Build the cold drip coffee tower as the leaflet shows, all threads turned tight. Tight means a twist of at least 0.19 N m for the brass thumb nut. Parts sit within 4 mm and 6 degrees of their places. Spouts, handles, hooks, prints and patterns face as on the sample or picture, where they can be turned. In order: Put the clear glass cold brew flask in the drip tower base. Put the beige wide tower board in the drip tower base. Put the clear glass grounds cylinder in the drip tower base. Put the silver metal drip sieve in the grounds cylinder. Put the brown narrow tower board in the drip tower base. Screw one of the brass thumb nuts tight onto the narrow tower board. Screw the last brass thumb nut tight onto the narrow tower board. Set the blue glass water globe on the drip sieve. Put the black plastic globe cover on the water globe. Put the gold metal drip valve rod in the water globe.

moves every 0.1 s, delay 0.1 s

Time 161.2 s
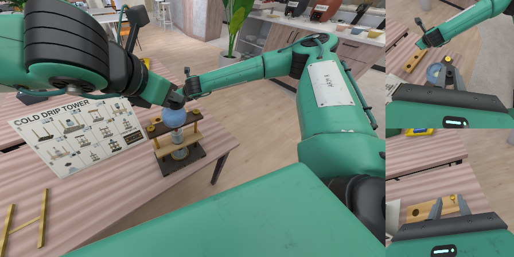C550 R486609405468569565590500544039e586535350 L491550322546570556577500436019e374516280

hold
hold
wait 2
R499498499 L499500498
hold
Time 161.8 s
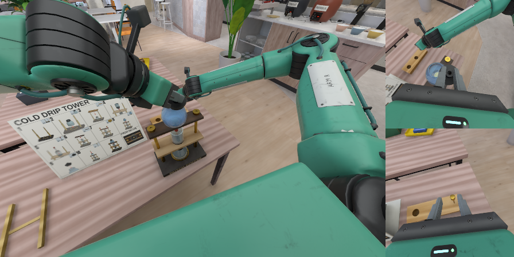C550 R486609405468569565590500544039e586535350 L491550322546569556577501436019e374516280

hold
hold
L495502509499500500500
L490506520
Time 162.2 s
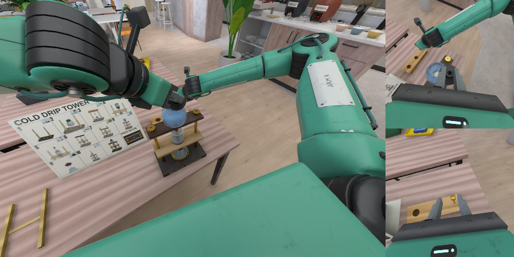C550 R485609405468569565590500544039e586535350 L491550322546569556577501436019e374516280

L488507523
L489507519500500499500
R500499498 L494505511
L498506503
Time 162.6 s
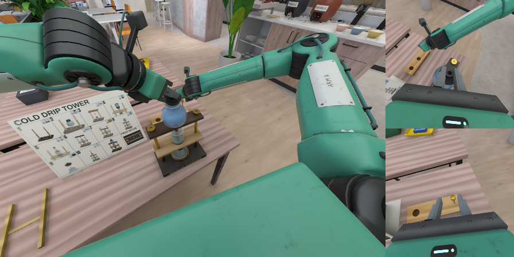C550 R485609405468569565590500544039e586535350 L487553331546570555577499436019e371522280

L500506499
L500507498e499502500
L500509498
L500510498
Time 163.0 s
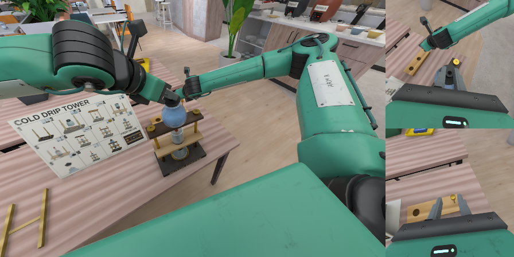C550 R485609405468569565590500544039e586535350 L486556332546569555577499436019e371524280

hold
hold
hold
L500500499
